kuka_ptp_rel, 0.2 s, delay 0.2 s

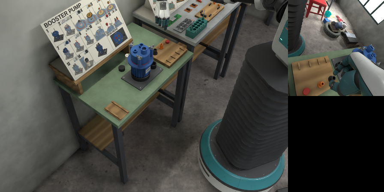R joints 26 65 81 97 -101 -71, 404 -506 954, -3 -2 -100, 29 96 -3, 6, tips 15 32 124, 15 62 125, 6 44 74, -10 40 66, -22 39 59. Torso joints 333. Base. Camera 933 649 1898, -21 -60 -77, -94 33 0

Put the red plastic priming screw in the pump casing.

PTP_REL {A1 -0.36, A2 -1.31, A3 -3.07, A4 -1.34, A5 -0.77, A6 -5.03}
GRIP(6.2)
